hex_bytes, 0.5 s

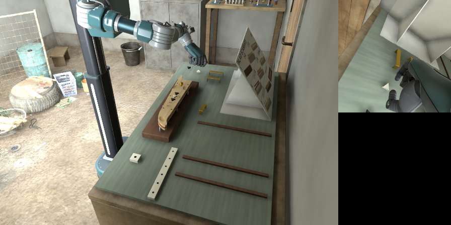R 130 653 1322, -1 100 0, 82 1 -57, 13, tips 17 27 107, 17 67 108, 7 44 74, -10 40 66, -21 39 60. Base. Camera 700, -3 59 81, 100 4 0

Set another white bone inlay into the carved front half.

8198368E27FA815824DC1800800800800800800800800800800800800800800800800800800
